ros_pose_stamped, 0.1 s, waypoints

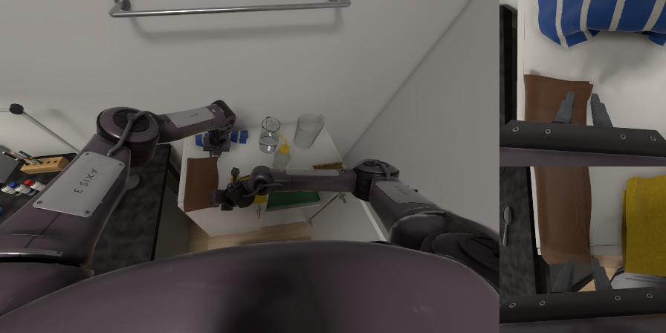R 388 91 396, 28 48 -83, 5 -87 -49, 29. L 618 101 400, 17 24 -95, 5 -97 -24, 26. Base. Camera 127 -10 1039, 53 -6 -84, -11 -99 0
right_pose: {position: {x: 0.3876, y: 0.0905, z: 0.3962}, orientation: {x: -0.957, y: 0.014, z: -0.142, w: 0.254}}
right_gripper: {position: 0.0285}
left_pose: {position: {x: 0.6181, y: 0.1012, z: 0.3997}, orientation: {x: -0.988, y: -0.013, z: -0.089, w: 0.122}}
left_gripper: {position: 0.0263}
base: {forward: 0.0000, left: 0.0000, turn_left: 0.000}

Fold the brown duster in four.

right_pose: {position: {x: 0.3822, y: 0.0858, z: 0.4063}, orientation: {x: -0.954, y: -0.029, z: -0.163, w: 0.252}}
right_gripper: {position: 0.0315}
left_pose: {position: {x: 0.6114, y: 0.1111, z: 0.4167}, orientation: {x: -0.988, y: -0.034, z: -0.103, w: 0.108}}
left_gripper: {position: 0.0312}
base: {forward: 0.0000, left: -0.0001, turn_left: 0.000}
